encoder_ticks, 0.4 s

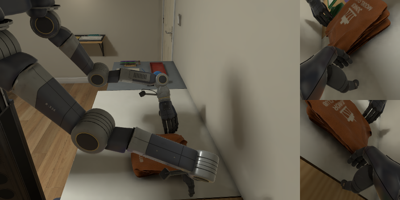R joints 13 52 5 19 34 -79 -117, 590 -224 40, 10 0 -99, 1 100 0, 47, tips 15 16 124, 21 78 125, 4 78 125, -13 78 122, -27 80 109. L joints 10 40 -18 40 50 -73 -97, 569 119 38, 10 0 -99, -5 100 0, 46, tips 15 -16 125, 21 -78 125, 4 -78 125, -12 -79 122, -28 -80 109. Torso joints 686. Base. Camera 397 -733 661, 10 88 -47, 99 -11 0
2199,2640,2110,2268,2429,1150,721,47,15,16,124,21,78,125,4,78,125,-13,78,122,-27,80,109,2161,2508,1840,2498,2622,1212,943,46,15,-16,125,21,-78,125,4,-78,125,-12,-79,122,-28,-80,109,686,0,0,2048

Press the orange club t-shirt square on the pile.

2188,2627,2112,2288,2432,1150,733,47,15,16,124,21,78,125,4,78,125,-13,78,122,-27,80,109,2150,2507,1839,2501,2621,1218,953,46,15,-16,125,21,-78,125,4,-78,125,-12,-79,122,-28,-81,109,686,0,0,2048
